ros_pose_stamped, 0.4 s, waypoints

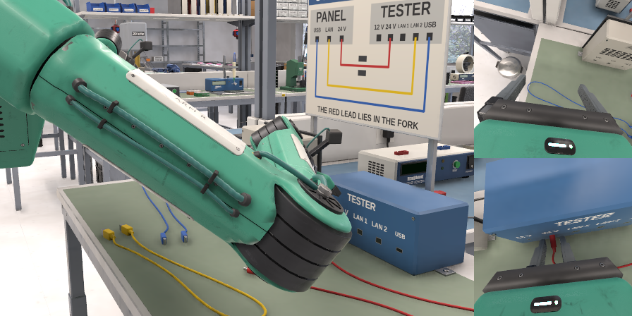R 644 -59 44, 62 4 -78, 7 -100 0, 29. L 443 480 204, 60 8 -79, 12 -99 0, 110. Base. Camera 107 -863 368, 38 90 -21, 92 -39 0
right_pose: {position: {x: 0.6438, y: -0.0593, z: 0.0442}, orientation: {x: -0.944, y: -0.033, z: -0.328, w: 0.011}}
right_gripper: {position: 0.0285}
left_pose: {position: {x: 0.4432, y: 0.4805, z: 0.2044}, orientation: {x: -0.945, y: -0.056, z: -0.321, w: 0.021}}
left_gripper: {position: 0.1100}
base: {forward: 0.0000, left: 0.0000, turn_left: 0.000}

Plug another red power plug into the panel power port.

right_pose: {position: {x: 0.5982, y: -0.0704, z: 0.0918}, orientation: {x: -0.936, y: -0.121, z: -0.327, w: 0.045}}
left_pose: {position: {x: 0.4435, y: 0.4804, z: 0.2045}, orientation: {x: -0.945, y: -0.056, z: -0.321, w: 0.022}}
base: {forward: -0.0001, left: 0.0000, turn_left: 0.000}
